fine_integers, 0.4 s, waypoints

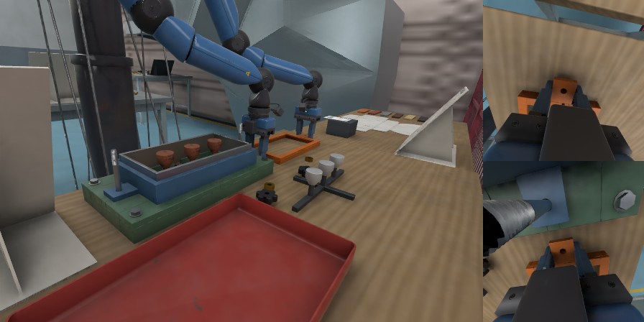R 374 185 16, 0 0 -100, -100 9 0, 40. L 406 520 16, 0 0 -100, 100 -9 0, 42. Base. Camera 754 -464 279, -52 78 -36, 82 57 5
37431,18529,1602,-21162,23197,-4,3996,40550,52008,1598,23198,21162,19,4195,0,0,0

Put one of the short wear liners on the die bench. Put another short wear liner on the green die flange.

37398,18406,1532,-21305,23142,-97,5593,40548,51933,1494,23180,21164,-2,5597,16,8,0
